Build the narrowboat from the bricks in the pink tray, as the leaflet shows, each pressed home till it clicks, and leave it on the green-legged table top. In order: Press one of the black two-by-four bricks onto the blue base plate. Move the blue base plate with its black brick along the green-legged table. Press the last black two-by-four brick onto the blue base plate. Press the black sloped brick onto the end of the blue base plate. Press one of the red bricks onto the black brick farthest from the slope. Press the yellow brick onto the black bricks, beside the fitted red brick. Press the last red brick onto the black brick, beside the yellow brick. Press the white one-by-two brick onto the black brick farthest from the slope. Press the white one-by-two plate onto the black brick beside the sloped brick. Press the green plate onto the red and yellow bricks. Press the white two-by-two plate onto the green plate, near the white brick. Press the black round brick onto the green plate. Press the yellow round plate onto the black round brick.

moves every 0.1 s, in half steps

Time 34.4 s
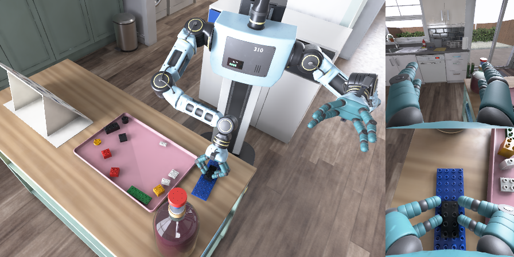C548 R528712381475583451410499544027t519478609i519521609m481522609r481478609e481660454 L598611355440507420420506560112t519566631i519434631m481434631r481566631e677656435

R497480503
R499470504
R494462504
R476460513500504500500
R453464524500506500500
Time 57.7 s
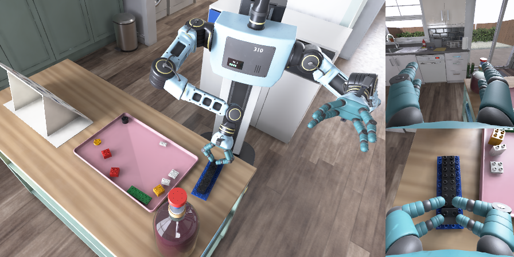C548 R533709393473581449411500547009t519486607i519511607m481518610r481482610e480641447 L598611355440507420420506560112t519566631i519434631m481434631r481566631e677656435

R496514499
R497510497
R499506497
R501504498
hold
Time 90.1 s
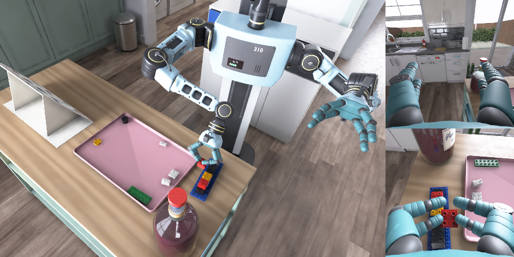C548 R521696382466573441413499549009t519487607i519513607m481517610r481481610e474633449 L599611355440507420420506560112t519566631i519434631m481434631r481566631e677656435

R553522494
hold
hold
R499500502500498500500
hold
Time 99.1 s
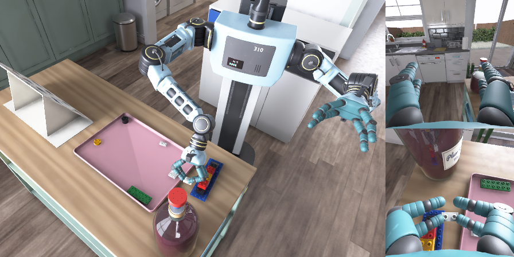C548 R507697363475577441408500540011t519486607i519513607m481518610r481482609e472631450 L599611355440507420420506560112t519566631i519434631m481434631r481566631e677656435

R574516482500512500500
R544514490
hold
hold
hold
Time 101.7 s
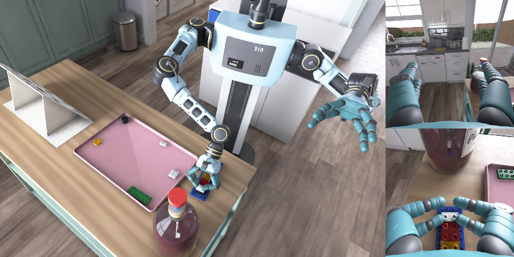C548 R517705362469573439410500545011t519486607i519513607m481518610r481482610e482637445 L599611355440507420420506560112t519566631i519434631m481434631r481566631e677656435

R500508500
R500514500
R500518500
R500518500
hold
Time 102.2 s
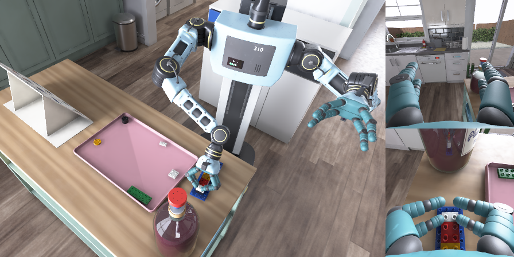C548 R517707362469573439411500545011t519486607i519513607m481518609r481482609e483638445 L599611355440507420420506560112t519566631i519434631m481434631r481566631e677656435

hold
R499506502m500492497
R499498502
hold
hold
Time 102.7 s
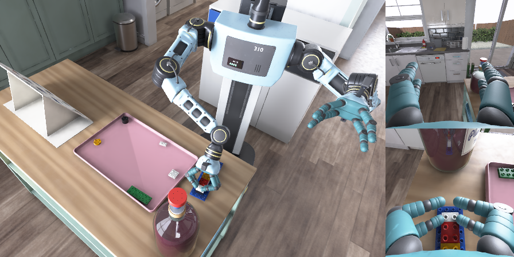C548 R517707362469574440411499545011t519486607i519513607m481518609r481482609e483638445 L598611355440507420420506560112t519566631i519434631m481434631r481566631e677656435

hold
R499496502
Rt500498501i500502501m500496498r500504498
R500494500t500493501i500507502m500502499r500498499
R499492502t500491501i500511502m500506499r500494499
R499486502t500492501
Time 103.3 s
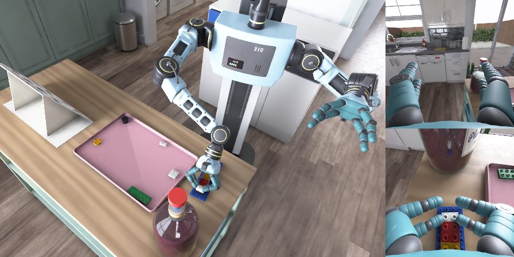C548 R517706362469573439410499545021t519480608i519518608m481519609r481481609e483638445 L598611355440507420420506560112t519566631i519434631m481434631r481566631e677656435

R499480502i500506501m500505500r500495500
R499470502
R496462505m500501500
R486460521
R475462540503498499500
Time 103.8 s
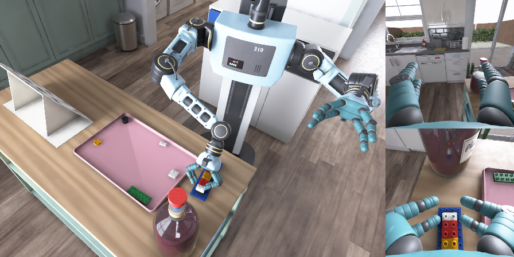C548 R517700362469573439410500545031t519476609i519524609m481524609r481476609e481635445 L599611355440507420420506560112t519566631i519434631m481434631r481566631e677656435

R457474565506496496500
R442482585508494495500
R430492600510494495500e407474569
R425496607510494495500e412472579
R426500611512494496500e416476587
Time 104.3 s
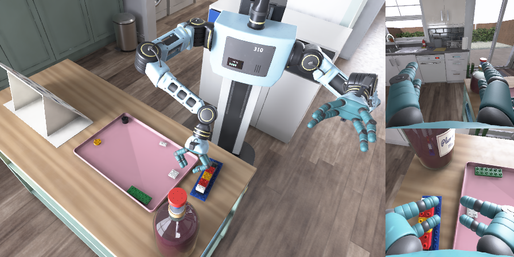C548 R506697378474577441409500541031t519476609i519524609m481524609r481476609e465630457 L598611355440507420420506560112t519566631i519434631m481434631r481566631e677656435

R426502611512494496500e418488598
R425504613512494496500e423490606
R425508613512494496500
R426512611512494496500
R426520610512494496500
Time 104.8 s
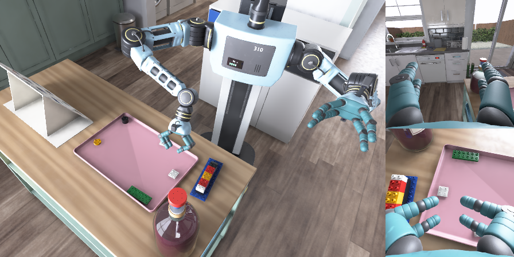C548 R491698400479581446407500537031t519476609i519524609m481524609r481476609e449627478 L598611355440507420420506560112t519566631i519434631m481434631r481566631e677656435

R430532605512494496500
R438544597512494496500
R453554572
R470558547
R485544524
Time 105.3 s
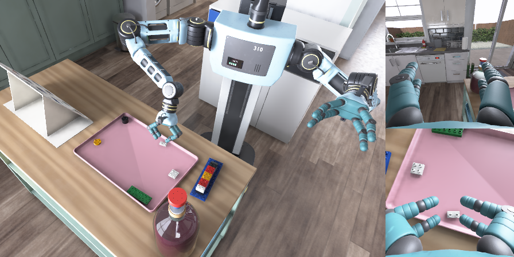C548 R480706417483585451406500533031t519476609i519524609m481524609r481476609e444631498 L598611355440507420420506560112t519566631i519434631m481434631r481566631e677656435

hold
hold
hold
hold
hold
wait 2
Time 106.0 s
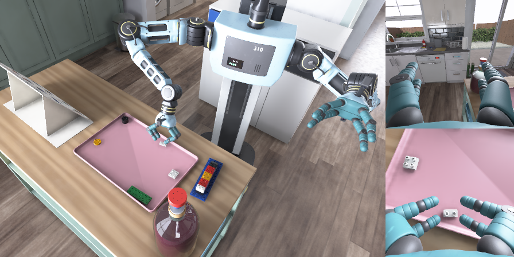C548 R479709419483586451406500533031t519476609i519524609m481524609r481476609e443632499 L598611355440507420420506560112t519566631i519434631m481434631r481566631e677656435

R500510500
R497522501
R497534501
R497536501
R499530502
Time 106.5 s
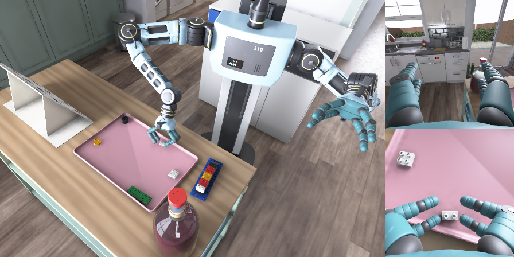C548 R479714418483586451406500533031t519476609i519524609m481524609r481476609e444633498 L598611355440507420420506560112t519566631i519434631m481434631r481566631e677656435

R501520504t500506500i500495500m500494500r500506500
R501510503t500510500m500490500r500510500
Rt500505500i500495500m500495500r500505500
R500502500t500505500i500495500m500495500r500505500
Ri500495500m500501500r500500501
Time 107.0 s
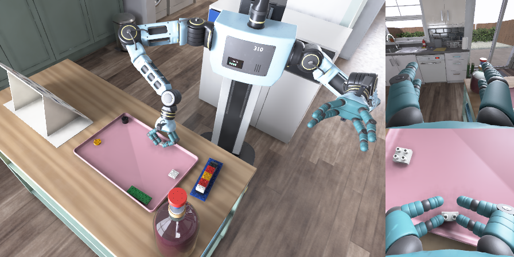C548 R479716419483585451406500533019t519483609i519518609m481518609r481482609e444634497 L598611355440507420420506560112t519566631i519434631m481434631r481566631e677656435

Rt500501499i500499499m500499499r500501499
Rt500501499i500498498m500496498r500504498
R499500502t500501499m500495498r500504498
R499498502t500502499i500497498m500494498r500505498
R499492502
R500482500
R505462498500502500500
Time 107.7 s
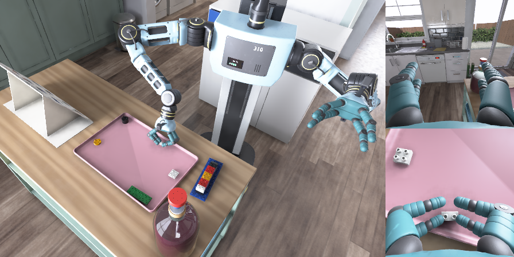C548 R479716419483586451406500533011t519487608i519514607m481518609r481482609e444634497 L598611355440507420420506560112t519566631i519434631m481434631r481566631e677656435

R516442491e498476493
R540430476500504500500
R570430459500504500500
R594444447500506500500
R608458437500506500500
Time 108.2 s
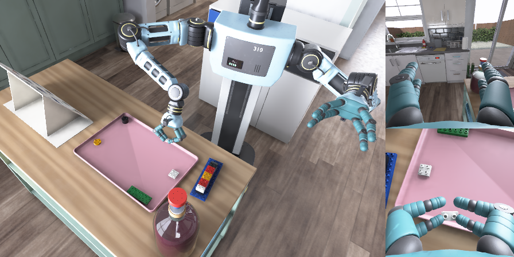C548 R488703413482586452407500536010t519487607i519513606m481518609r481482609e446630488 L598611355440507420420506560112t519566631i519434631m481434631r481566631e677656435

R615474433500508500500e561492360
R618484432500508500500e575496361
R620492433500508500500e585502369
R620496433498508499500e595508383
R617500434498508499500
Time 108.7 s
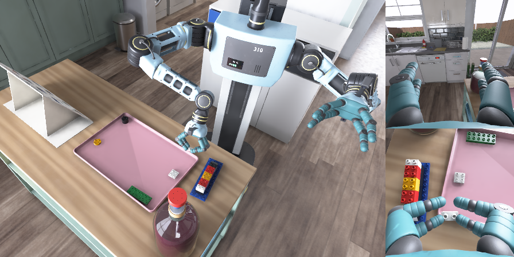C548 R511700399478586454409499541010t519487607i519513606m481518609r481482609e460629461 L598611355440507420420506560112t519566631i519434631m481434631r481566631e677656435

R612504436498506499500
R596514445498506499500
R574520459
R545516476
hold
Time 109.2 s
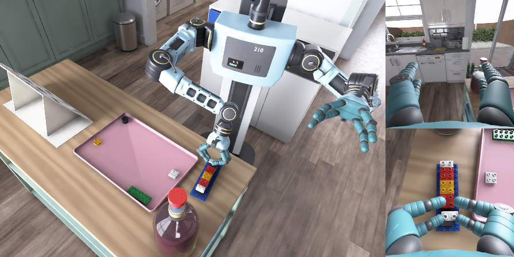C548 R530703388476586455411499545010t519487607i519513606m481518609r481482609e478633447 L599611354440507420420506560112t519566631i519434631m481434631r481566631e677656435

hold
hold
hold
hold
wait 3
R497500503
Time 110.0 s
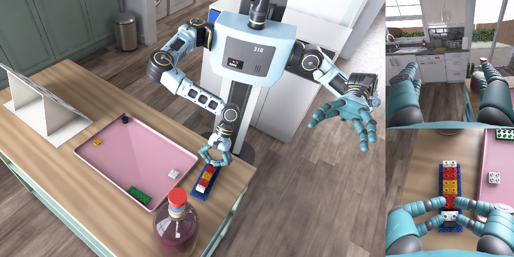C548 R530703387477586454411500545010t519487607i519513606m481518609r481482609e478633447 L598611355440507420420506560112t519566631i519434631m481434631r481566631e677656435

hold
hold
hold
R499500504492500504500
R499502504487500506500
R499508504487500506500
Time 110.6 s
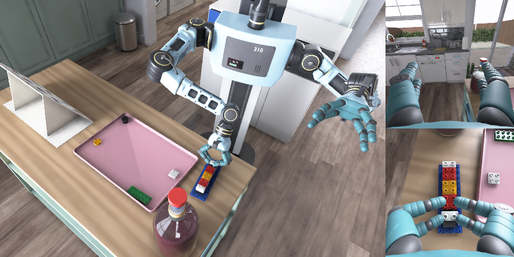C548 R530703388475584451411500545010t519487607i519513606m481518609r481482609e478633447 L598611355440507420420506560112t519566631i519434631m481434631r481566631e677656435

R499514504
R499520504
R499522502497500501500
R497522501
R496520499
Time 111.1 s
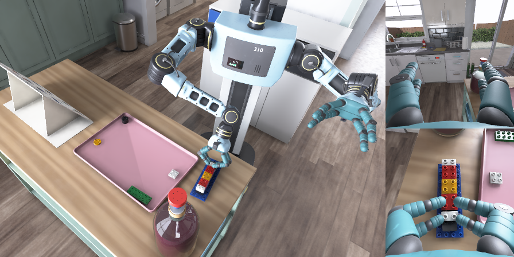C548 R530707388474582448411500545010t519487607i519513606m481518609r481482609e479636446 L598611355440507420420506560112t519566631i519434631m481434631r481566631e677656435

R496516499
R497512497
R499506497
R501504498
hold
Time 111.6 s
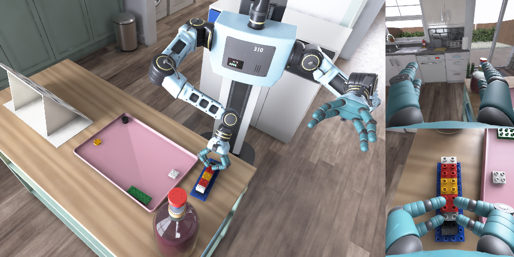C548 R530709387474581448411500545010t519487607i519513606m481518609r481482609e480637446 L599611355440507420420506560112t519566631i519434631m481434631r481566631e677656435

R497504501
R495502502
R492502504
R494502504
R497504503
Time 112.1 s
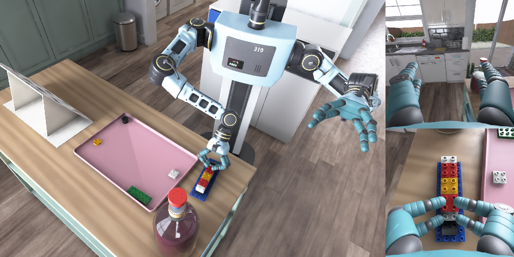C548 R529710387474582448411500545010t519487607i519513606m481518609r481482609e479637446 L599611355440507420420506560112t519566631i519434631m481434631r481566631e677656435

R499508502
R499514502
R499518502
R501522503
R501524503
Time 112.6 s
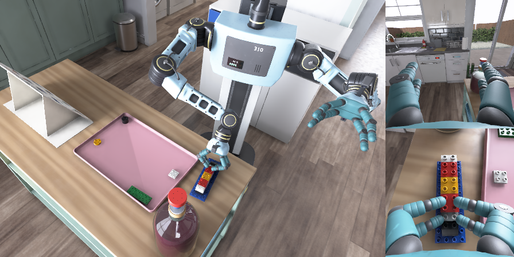C548 R529711387474581448411500545010t519487607i519513606m481518608r481482608e480637446 L599611355440507420420506560112t519566631i519434631m481434631r481566631e677656435

R501524504m500494498
hold
R501520504
R501510504
R501500504
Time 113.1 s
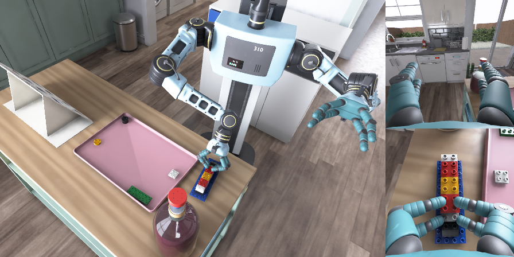C548 R529711387474582449411500545010t519487607i519513606m481519607r481482607e480638446 L598611355440507420420506560112t519566631i519434631m481434631r481566631e677656435

R501498504
hold
hold
Rr500505498
hold
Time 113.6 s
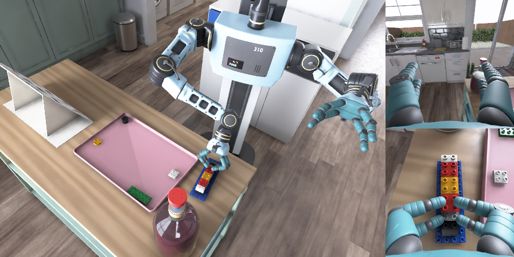C548 R529711387474582449411500545010t519487607i519513606m481518609r481482609e480637446 L599611355440507420420506560112t519566631i519434631m481434631r481566631e677656435

hold
R499500504t500499500i500501501m500495498r500504498
R499498504t500495501i500505502m500499499r500500499
R499496504t500491501i500509502m500504500r500495500
R499494502t500490501i500510502m500506500r500494500
R499488502r500494501
R499482502
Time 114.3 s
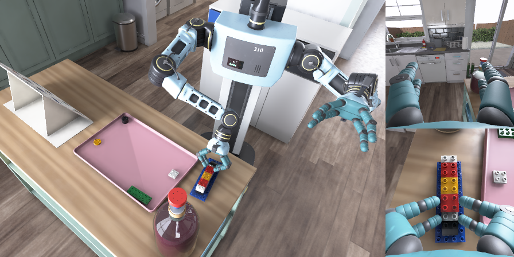C548 R529710387474582448411500545027t519478609i519521609m481522609r481478609e480637446 L599611355440507420420506560112t519566631i519434631m481434631r481566631e677656435

R499470502
R496460501
R481450493500494500500
R459446483497486501500
R424452464495474502500
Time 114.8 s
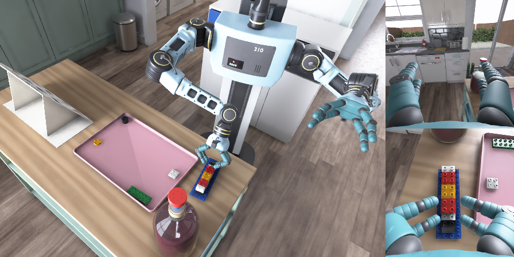C548 R527702386475581447409500542032t519475609i519524609m481524609r481476609e476633448 L599611355440507420420506560112t519566631i519434631m481434631r481566631e677656435

R394464451493464502500
R374476442490456503500e415472569
R365484439491454501500
R363492438489452500500
R363496438489452500500
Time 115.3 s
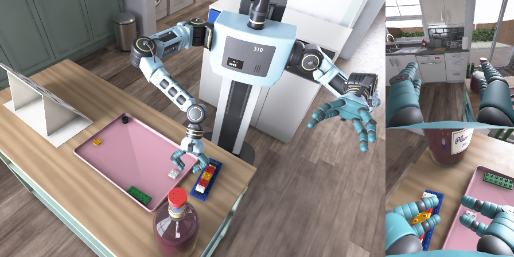C548 R504697374491578439401500515032t519475609i519524609m481524609r481476609e461627461 L598611355440507420420506560112t519566631i519434631m481434631r481566631e677656435

R361504437489450500500
R363508438489450500500
R367520439488454498500
R374528442488458498500
R399546455488468498500
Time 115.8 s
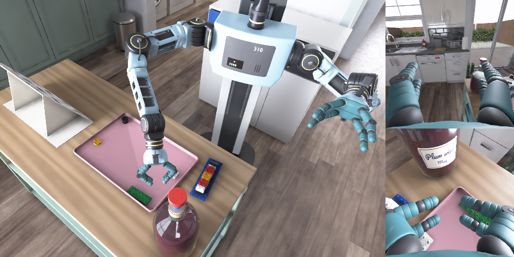C548 R478700361513575435402501481032t519476609i519524609m481524609r481476609e456630467 L598611355440507420420506560112t519566631i519434631m481434631r481566631e677656435

R432558471490478498500
R466552488
R488532498
hold
hold
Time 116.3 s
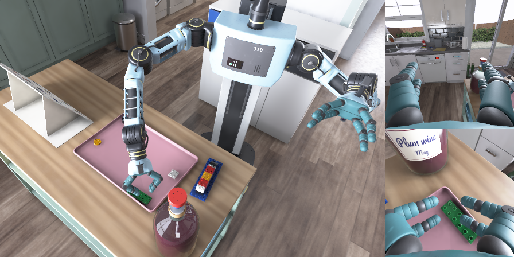C548 R469708357520572433404500472032t519476609i519524609m481524609r481476609e458640466 L598611355440507420420506560112t519566631i519434631m481434631r481566631e677656435

hold
hold
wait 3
R504498501
hold
hold
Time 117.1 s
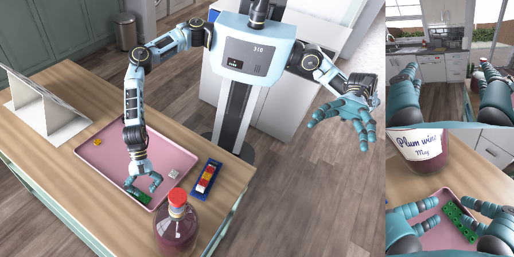C548 R470708357520572433404500472032t519476609i519524609m481524609r481476609e458640466 L598611355440507420420506560112t519566631i519434631m481434631r481566631e677656435

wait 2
R501508503
R502518505
R502526505
R502528505
R501524503
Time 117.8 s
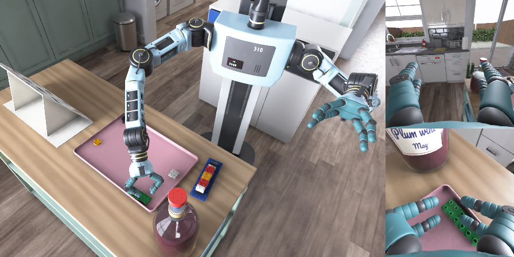C548 R470712357520572433404500472032t519476609i519524609m481524609r481476609e458642465 L598611355440507420420506560112t519566631i519434631m481434631r481566631e677656435

R501516503
R502508505
R505502510
R511500517
R516498525
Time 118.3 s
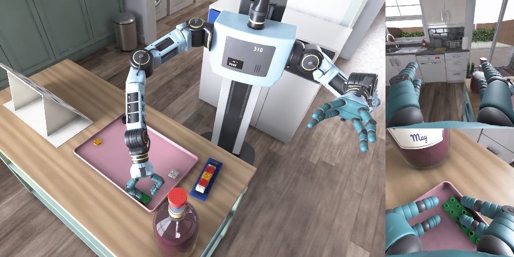C548 R471714358520572433404500472032t519476609i519524609m481524609r481476609e458643466 L598611355440507420420506560112t519566631i519434631m481434631r481566631e677656435

R522498533
R524498539
R529498544e483464511
R530498547e484460514
R534500548e484468520
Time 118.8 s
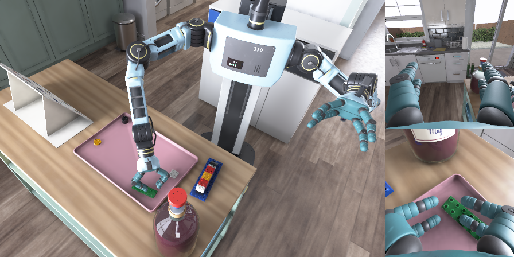C548 R476714365519571433404500472032t519476609i519524609m481524609r481476609e455637469 L598611355440507420420506560112t519566631i519434631m481434631r481566631e677656435

R535500551e484488522
R534500548e484498528
R531500545
R528500540
R526500535
